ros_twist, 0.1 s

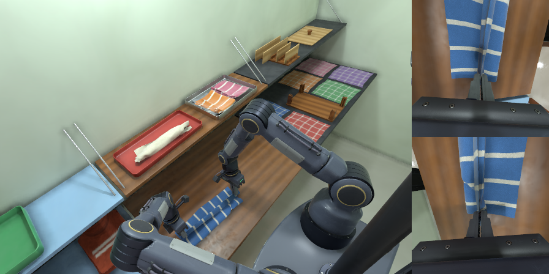R 450 -137 48, -22 8 -97, 97 -4 -22, 3. L 484 171 56, -23 -6 -97, -97 6 23, 2. Base. Camera 53 343 1013, 55 -48 -69, -72 -69 -10

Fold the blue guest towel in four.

right_twist: {linear: {x: 0.024, y: -0.002, z: -0.037}, angular: {x: 0.00, y: 0.15, z: -0.02}}
right_gripper: {position: 0.000}
left_twist: {linear: {x: 0.032, y: -0.007, z: -0.050}, angular: {x: 0.05, y: 0.14, z: -0.04}}
left_gripper: {position: 0.002}
cmd_vel: {linear: {x: 0.000, y: 0.000}, angular: {z: 0.00}}
